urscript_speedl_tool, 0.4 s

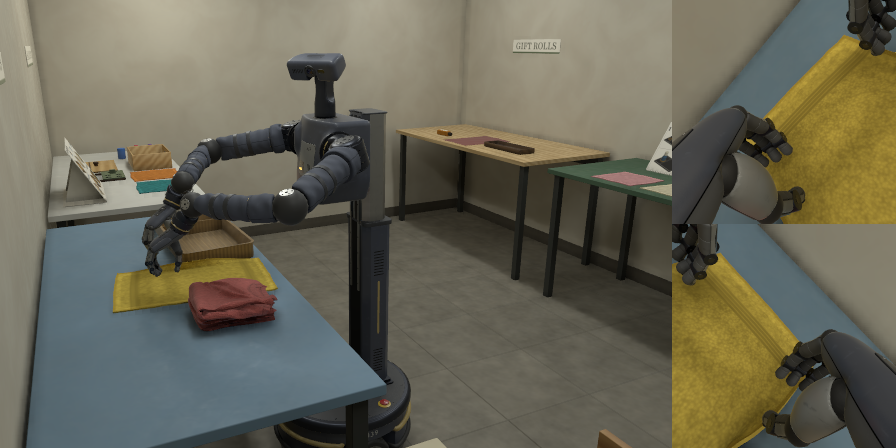R -566 631 1795, 7 100 -1, -81 5 -58, 36, tips 15 21 125, 21 72 126, 4 72 125, -13 73 122, -27 75 109. L -506 636 1626, 5 100 5, 100 -5 7, 36, tips 15 -21 124, 21 -72 126, 4 -72 125, -13 -73 122, -27 -75 109. Base. Camera 724, 0 30 96, 100 1 0

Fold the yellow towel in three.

speedl(in_tool([-0.056, 0.189, 0.028, -0.14, -0.02, 0.02]), a=5) # right
rq_move(159) # right
set_thumb([0.000, 0.000, 0.000]) # right
set_index([0.000, 0.000, 0.000]) # right
set_middle([0.000, 0.000, 0.000]) # right
set_ring([0.000, 0.000, 0.000]) # right
set_little([0.000, 0.000, 0.000]) # right
speedl(in_tool([-0.061, -0.191, 0.021, 0.15, -0.04, 0.04]), a=5) # left
rq_move(159) # left
set_thumb([0.000, 0.000, 0.000]) # left
set_index([0.000, 0.000, 0.000]) # left
set_middle([0.000, 0.000, 0.000]) # left
set_ring([0.000, 0.000, 0.000]) # left
set_little([0.000, 0.000, 0.000]) # left
set_base([0.000, 0.000, 0.000])
